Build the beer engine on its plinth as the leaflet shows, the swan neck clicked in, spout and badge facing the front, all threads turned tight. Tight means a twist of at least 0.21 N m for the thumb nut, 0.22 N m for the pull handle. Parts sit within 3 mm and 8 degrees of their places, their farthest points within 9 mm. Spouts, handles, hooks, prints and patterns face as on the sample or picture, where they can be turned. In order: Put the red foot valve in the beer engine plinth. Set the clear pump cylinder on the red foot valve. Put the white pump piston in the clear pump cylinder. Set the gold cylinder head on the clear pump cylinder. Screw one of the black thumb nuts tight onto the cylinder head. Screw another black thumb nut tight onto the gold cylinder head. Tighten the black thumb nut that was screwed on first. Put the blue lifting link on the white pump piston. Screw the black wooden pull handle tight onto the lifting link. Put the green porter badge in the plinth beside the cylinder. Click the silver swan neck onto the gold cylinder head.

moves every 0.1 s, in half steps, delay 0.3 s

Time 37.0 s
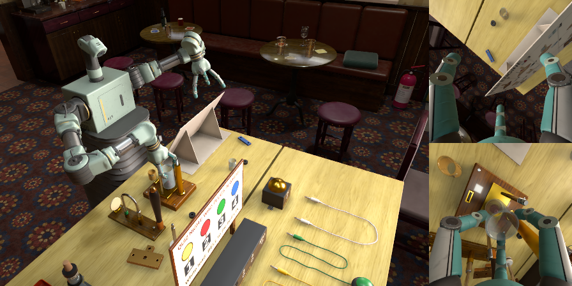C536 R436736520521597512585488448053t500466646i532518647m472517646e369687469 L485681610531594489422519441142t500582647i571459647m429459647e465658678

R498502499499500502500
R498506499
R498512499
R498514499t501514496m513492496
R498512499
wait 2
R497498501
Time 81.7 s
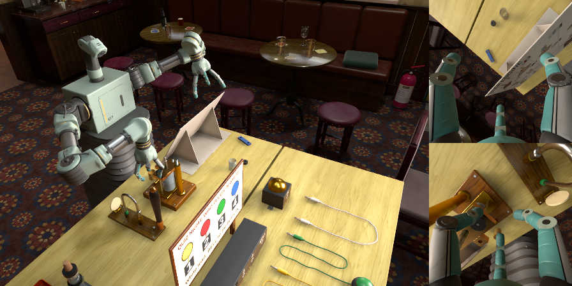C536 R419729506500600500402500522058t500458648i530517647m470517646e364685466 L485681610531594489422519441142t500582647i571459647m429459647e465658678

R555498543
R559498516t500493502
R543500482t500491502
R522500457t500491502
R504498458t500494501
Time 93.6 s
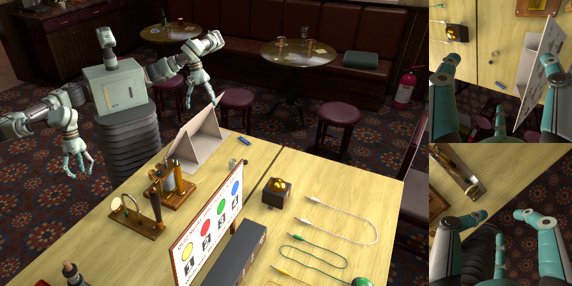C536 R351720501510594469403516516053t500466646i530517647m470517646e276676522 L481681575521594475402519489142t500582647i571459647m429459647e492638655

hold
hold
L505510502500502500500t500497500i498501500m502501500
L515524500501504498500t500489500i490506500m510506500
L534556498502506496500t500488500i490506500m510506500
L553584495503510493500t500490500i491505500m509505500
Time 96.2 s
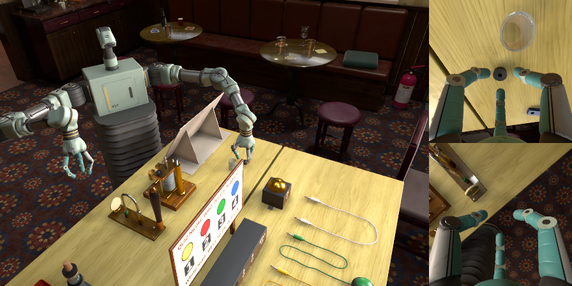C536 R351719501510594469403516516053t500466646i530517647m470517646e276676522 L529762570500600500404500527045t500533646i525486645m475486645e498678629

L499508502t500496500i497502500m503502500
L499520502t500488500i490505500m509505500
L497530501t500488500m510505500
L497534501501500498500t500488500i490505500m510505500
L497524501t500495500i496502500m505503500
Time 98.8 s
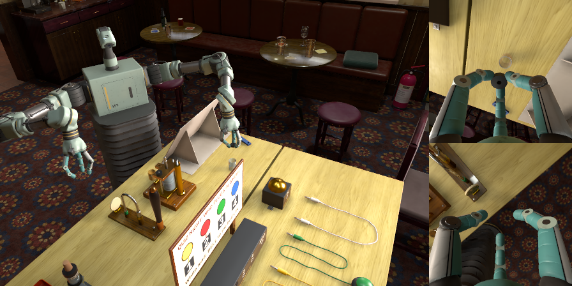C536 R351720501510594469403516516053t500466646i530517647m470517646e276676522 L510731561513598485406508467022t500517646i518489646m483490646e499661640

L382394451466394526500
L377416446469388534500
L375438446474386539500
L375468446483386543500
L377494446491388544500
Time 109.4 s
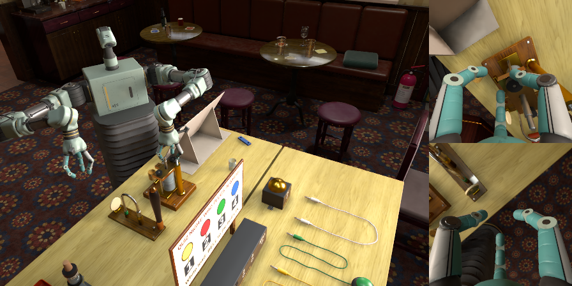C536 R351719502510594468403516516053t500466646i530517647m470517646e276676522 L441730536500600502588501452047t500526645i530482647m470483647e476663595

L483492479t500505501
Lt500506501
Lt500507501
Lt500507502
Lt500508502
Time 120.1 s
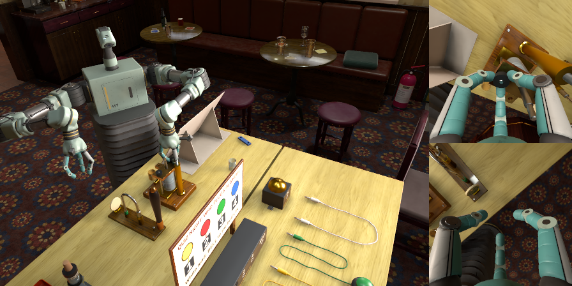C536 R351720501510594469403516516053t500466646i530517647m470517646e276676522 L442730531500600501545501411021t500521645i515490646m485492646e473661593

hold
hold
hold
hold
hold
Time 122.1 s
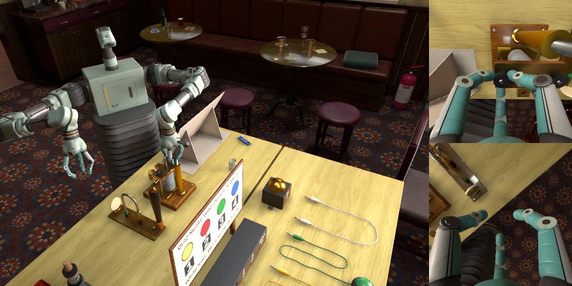C536 R351720501510594469403516516053t500466646i530517647m470517646e276676522 L443730531500600501499501400023t500523645i516490646m485492646e473660593

Lt500503501i507498500m492495500
Li507498500m494496501
L500498504500490500500t500501501i503499501
L500498504500472500500
L500498504500442500500
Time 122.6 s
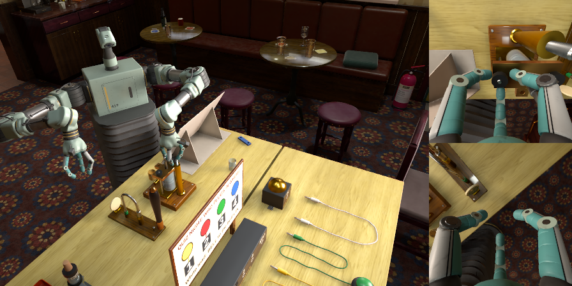C536 R351720501510594469403516516053t500466646i530517647m470517646e276676522 L443729530500600500498500400037t500527645i522486646m477487646e473660593

L501498503500410500500
L501498503500384500500
L501498503500370500500
L500498504500380500500
L500498504500402500500
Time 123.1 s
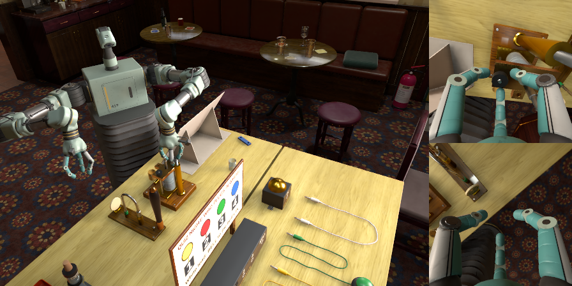C536 R351720501510594469403516516053t500466646i530517647m470517646e276676522 L442729530500600500522500403042t500528646i526485647m475485647e473660593

L500498504500434500500
hold
hold
hold
hold
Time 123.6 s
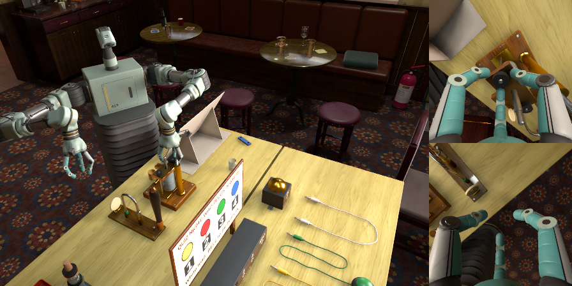C536 R351720501510594469403516516053t500466646i530517647m470517646e276676522 L442729530500600500582500443042t500528646i526485647m475485647e474663593

hold
Lt500496501i495503500m504503500
Lt500489501i489506500m510506500
Lt500489500i489506500m511506500
L501498503500506500500t500493497i491505496m509505496
L500498504500524500500t500487492i483510489m516509490
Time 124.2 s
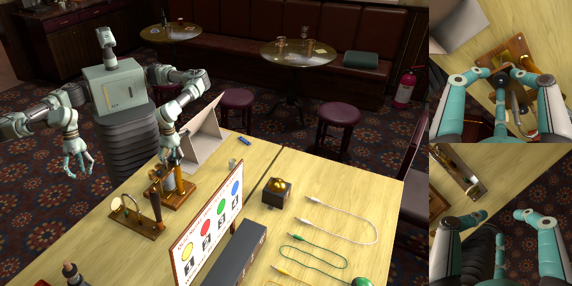C536 R351720501510594469403516516053t500466646i530517647m470517646e276676522 L442729530500600500586500448040t500527647i525486647m475486647e474663593

L500498504500544500500t500478487i474516481m525514482
L501496503500562500500t500483491i480513487m520511488
L501494503500572500500t500484493i483513489m518510490
L499494502500576500500
L499494502499576502500
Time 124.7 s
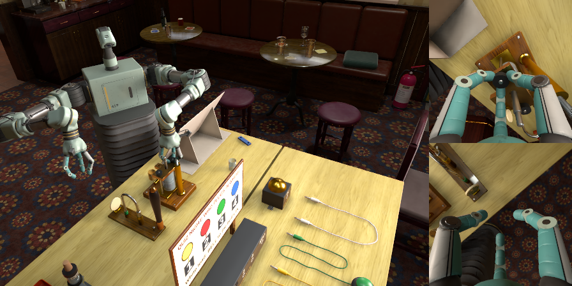C536 R351720501510594469403516516053t500466646i530517647m470517646e276676522 L443730530500600500580500440022t500520646i516489646m484491645e474663593

L499496502499578502500
L499496502499578502500t500483491i481515487m520512488
L499496502498578499500t500480490i478517485m523513485
L499494502498574499500t500478488i476519482m526515482
L499494502500554500500
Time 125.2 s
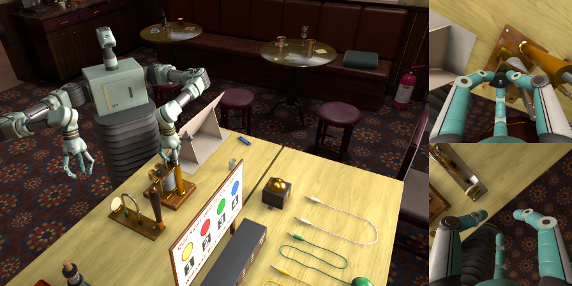C536 R351720501510594469403516516053t500466646i530517647m470517646e276676522 L443730531500600501542501409022t500520646i516489646m484491645e473661593

Li476519481
hold
hold
hold
hold
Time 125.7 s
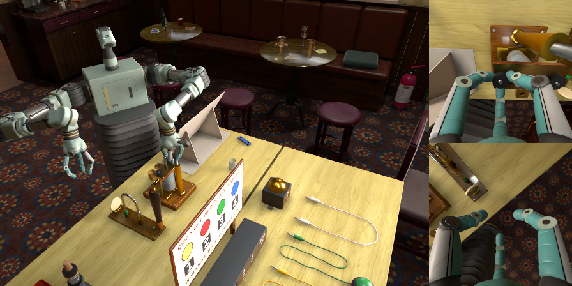C536 R351720501510594469403516516053t500466646i530517647m470517646e276676522 L443730531500600501500501400022t500519646i516489646m484490645e473660593

Lt500483492i481515488m520512488
Lt500494498i493506497m507504497
Lt500501500i501500500m499500500
Lt500502500i502499500m498499500
Lt500503499i502499499m498499499
Lt500504499i503499499m497498499
Lt500505500i505498499m495497500
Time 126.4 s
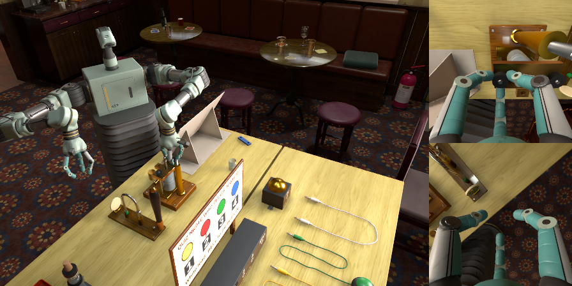C536 R351720501510594469403516516053t500466646i530517647m470517646e276676522 L443730530500600501498501400026t500521646i517488647m482489646e473660593

Lt500504501i505499500m496498501
L500498504500498500500m497498501
L500498504500484500500t500502501i502500501m498499501
L500498504500464500500
L501498503498430499500
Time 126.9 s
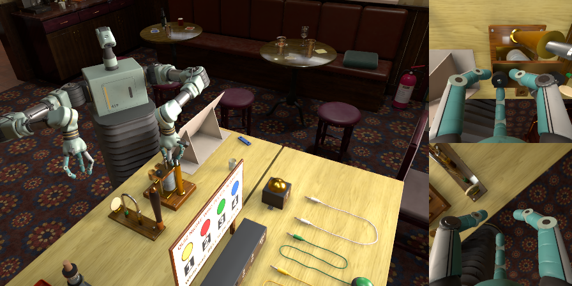C536 R351720501510594469403516516053t500466646i530517647m470517646e276676522 L442729530500600501499501400036t500526646i522486646m478487646e473660593

L501498503498398499500
L501498503500376500500
L500500504500370500500
L500498504500388500500
L501498503500414500500
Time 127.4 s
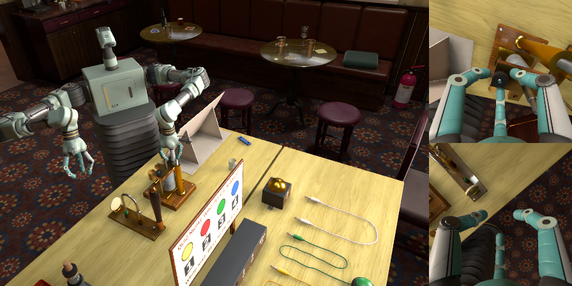C536 R351720501510594469403516516053t500466646i530517647m470517646e276676522 L443729530500600500536500407040t500528647i524486646m476486646e473660593

L501498503500448500500
hold
hold
hold
hold
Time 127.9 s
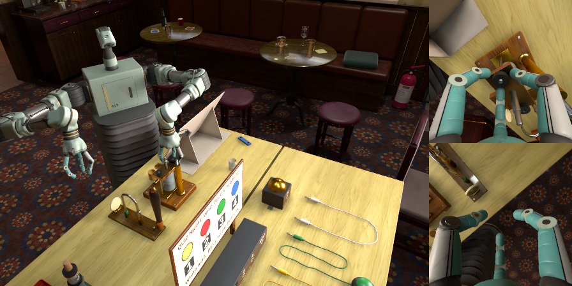C536 R351720501510594469403516516053t500466646i530517647m470517646e276676522 L443730530500600500584500446040t500528647i524486647m476486646e474662593

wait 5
Lt500491500i493504500m507504500
Lt500488500i490506500m510506500
Lt500496500i497502500m502502500
L498498504500504500500t500491495i489507494m511507494
L498498504500524500500t500483490i479513486m520512486
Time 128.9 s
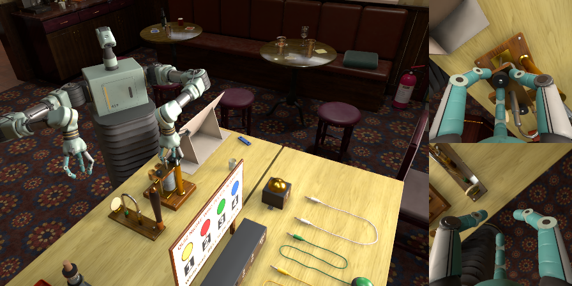C536 R351720501510594469403516516053t500466646i530517647m470517646e276676522 L443730530500600500585500448032t500523647i521488647m479488647e474663593

L498496504500544500500t500477487i473516481m527515481
L498494504499562502500m525513483
L498494504499572502500i475516483
L498494504499576502500i477518483m527510484
L499494502500578500500m528508484
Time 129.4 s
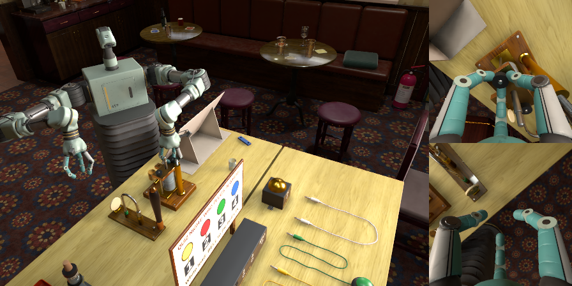C536 R351720501510594469403516516053t500466646i530517647m470517646e276676522 L443730530500600501578500437022t500519645i516489645m483493644e474662593

L497494503498578499500i481522484m529505484
L497494503500576500500i482524484m530503484
L497494503499564502500i484527483m531500484
L500494504500550500500i485530483m530499485
L505494504498536499500i485531482m527497486
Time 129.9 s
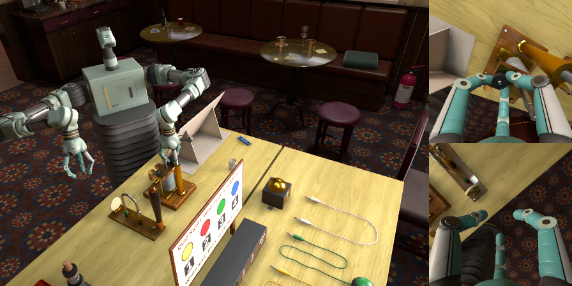C536 R351720501510594469403516516053t500466646i530517647m470517646e276676522 L443730530500600500538500408022t500519645i511483644m481499644e473661593

L505494502498530499500i485532482m525497488
L505494502500528500500t499479489i486534482m524496488
L505494502500526500500
L506494501500520500500t499479488i487536480m524494488
Lt499479488i488537480m524493489
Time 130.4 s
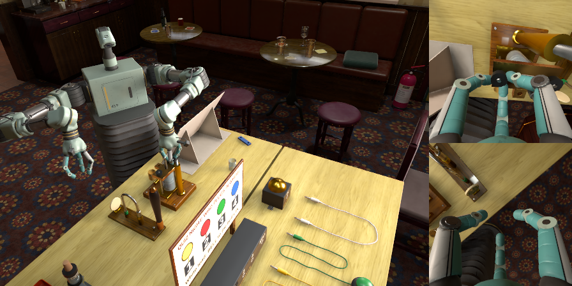C536 R351720501510594469403516516053t500466646i530517647m470517646e276676522 L442730530500600500509500400019t500518645i511483644m487499643e473660593

Lt499478488m524492490
hold
Lt499479488m524491489
hold
L501498503500500500500
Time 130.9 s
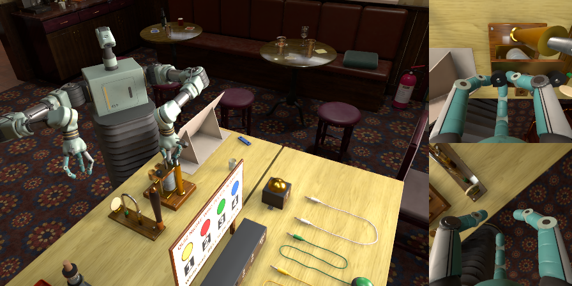C536 R351720501510594469403516516053t500466646i530517647m470517646e276676522 L441730530500600501499501400019t500518645i510482644m487497643e473660593

Lt499479488m525491488
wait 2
L501498503500500500500t499479488
Lt499479488
Lt499479488
Lt499479488m523493489
L501498503500500500500t499479488
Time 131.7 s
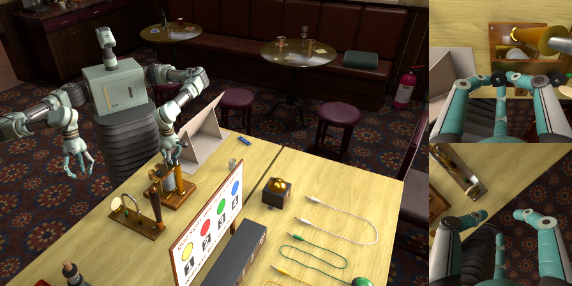C536 R351720501510594469403516516053t500466646i530517647m470517646e276676522 L441730530500600501500501400018t500518645i510482644m488495643e473660593

Lt499479488
Lt499479488
Lt499479488
Lt499479488
L503496503500504500500t499488494i487521489m512500494
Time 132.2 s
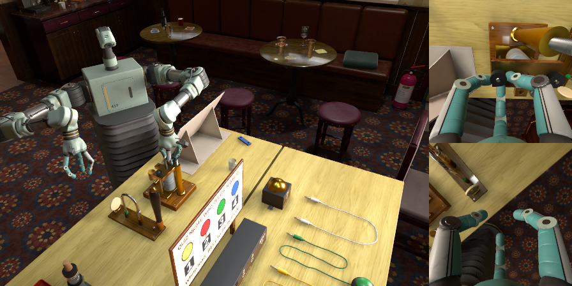C536 R351720501510594469403516516053t500466646i530517647m470517646e276676522 L441730530500600501502501400018t500518645i511482644m489494643e472660593

L507494503498506499500t500499500i499502500m501500500
L510494502498508499500t500501500i501500500m499499500
Lt500502500i503499500m499498500
Lt500503500i504500500m499497500
Lt500508500i509499500m494493500
Lt500508501i512501502m490490502
Lt500506501i512504502m489489502
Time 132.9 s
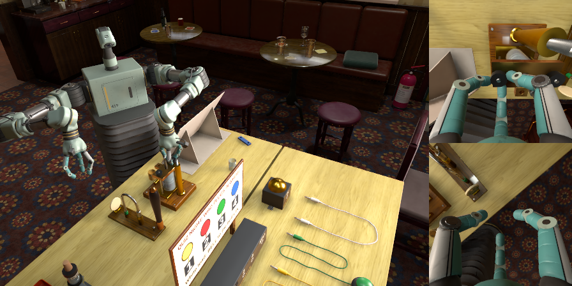C536 R351720501510594469403516516053t500466646i530517647m470517646e276676522 L442730530500600501499501400024t500520645i511479645m485495644e473660593

Lt500504501m493495502
L498496504i504503501m497499501
hold
Li501501500
L501492503
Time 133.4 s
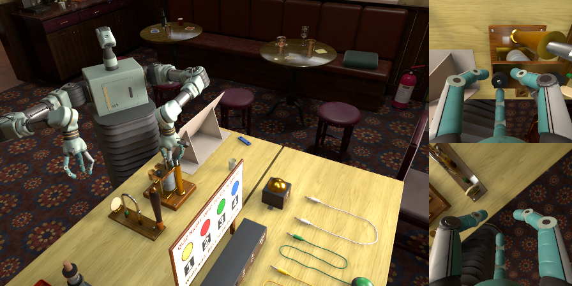C536 R351720501510594469403516516053t500466646i530517647m470517646e276676522 L443730530500600501499501400045t500529646i525483646m473484646e473660593

L501480503
L500458500
L497428497
L489402486
L479388469
